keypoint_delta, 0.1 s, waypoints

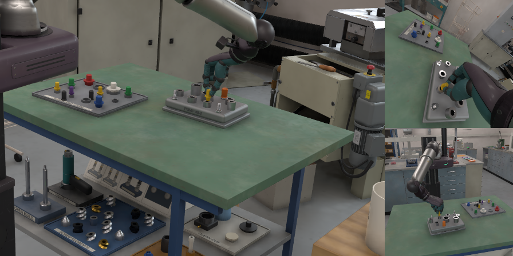R 90 532 1702, -16 99 0, -60 -10 79, 0, tips 15 38 124, 16 57 125, 7 45 63, -10 43 56, -22 42 51. Base. Camera 621, 3 36 93, 100 -7 0

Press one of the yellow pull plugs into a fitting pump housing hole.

R500508499499499501499499501t501515495i503487495m500500500r500500500l501499501 B500500500
